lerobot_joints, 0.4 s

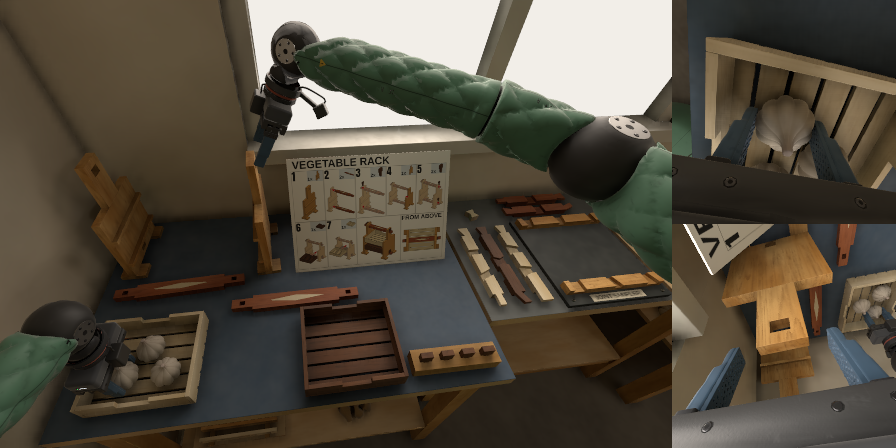R joints 98 -4 -86 50 -72 75 -35, 929 318 335, 1 44 -90, -100 2 0, 85. L joints 52 84 -64 104 83 -78 105, 634 653 27, 1 0 -100, 100 -9 1, 53. Torso joints 640. Camera 327 294 711, 67 -17 -72, -22 -98 2
{"right_j1.pos": 97.8, "right_j2.pos": -4.3, "right_j3.pos": -86.2, "right_j4.pos": 50.2, "right_j5.pos": -71.6, "right_j6.pos": 75.4, "right_j7.pos": -34.7, "right_grip.pos": 77, "left_j1.pos": 51.5, "left_j2.pos": 83.9, "left_j3.pos": -64.2, "left_j4.pos": 103.9, "left_j5.pos": 82.7, "left_j6.pos": -78.1, "left_j7.pos": 104.6, "left_grip.pos": 48, "t1.pos": 640.3}

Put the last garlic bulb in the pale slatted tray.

{"right_j1.pos": 97.8, "right_j2.pos": -4.4, "right_j3.pos": -86.2, "right_j4.pos": 50.1, "right_j5.pos": -71.6, "right_j6.pos": 75.5, "right_j7.pos": -34.7, "right_grip.pos": 77, "left_j1.pos": 51.5, "left_j2.pos": 83.9, "left_j3.pos": -64.2, "left_j4.pos": 103.7, "left_j5.pos": 82.8, "left_j6.pos": -78.1, "left_j7.pos": 104.4, "left_grip.pos": 60, "t1.pos": 640.3}
